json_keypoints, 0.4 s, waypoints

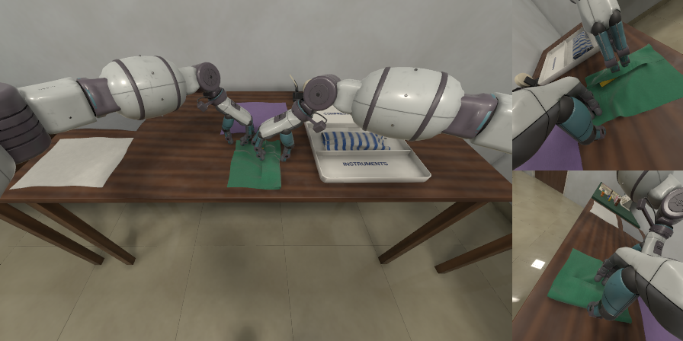R 710 -55 857, -2 -2 -100, 21 98 -2, 50, tips 22 23 153, 30 93 155, 6 94 154. L 829 77 823, -1 13 -99, -12 98 13, 25, tips 21 -35 153, 30 -80 154, 6 -81 154. Base. Head 0 49. Camera 232 0 1322, 66 0 -75, 0 -100 0
{"right": {"points": [711.8, -52.9, 976.7, 702.2, -89.1, 857.4, 717.0, -20.3, 856.1], "thumb": [21.8, 22.9, 153.3], "index": [30.0, 93.0, 154.7], "middle": [5.8, 94.2, 154.2]}, "left": {"points": [831.0, 61.3, 941.9, 826.6, 99.1, 825.9, 831.9, 54.4, 820.0], "thumb": [21.4, -35.0, 153.5], "index": [29.8, -80.4, 154.4], "middle": [5.9, -81.1, 154.4]}, "base": [0.0, 0.0, 0.000], "head": [0.003, 0.849]}

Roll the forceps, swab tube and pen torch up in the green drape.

{"right": {"points": [680.6, -53.4, 976.4, 659.8, -89.3, 859.1, 689.4, -30.3, 854.4], "thumb": [21.8, 25.1, 153.2], "index": [30.0, 89.8, 154.7], "middle": [5.8, 92.5, 154.2]}, "left": {"points": [832.0, 61.4, 937.8, 827.5, 99.9, 822.0, 832.8, 55.1, 815.8], "thumb": [21.6, -35.2, 153.5], "index": [29.8, -81.9, 155.1], "middle": [6.0, -80.5, 154.5]}, "base": [0.8, 0.1, 0.000], "head": [0.004, 0.848]}
